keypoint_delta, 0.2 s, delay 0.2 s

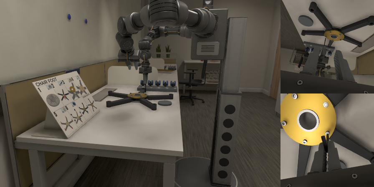R 41 286 1560, 0 100 1, 61 0 79, 5. L -41 123 1140, 17 71 69, -97 0 24, 30. Base. Camera 429, 0 24 97, 100 0 0

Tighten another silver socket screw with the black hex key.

R500496497521500500476500498 L500500500
